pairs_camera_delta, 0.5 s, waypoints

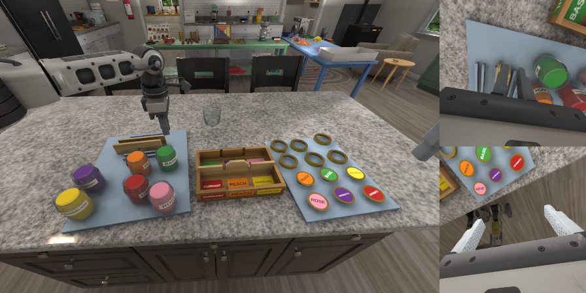R 375 14 252, 0 75 67, 99 10 -12, 110. L -177 -58 554, 0 75 67, 17 66 -74, 17. Base. Head 9 42. Camera 427, 0 -75 -67

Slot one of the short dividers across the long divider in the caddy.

R: position x=+0 y=+0 z=+0 | L: position x=-41 y=-13 z=+16 rotation rx=+0.0 ry=-0.4 rz=-0.3 | base forward=+0 left=+0 turn_left=+0.0 | head pan=+0.1 tilt=+0.0
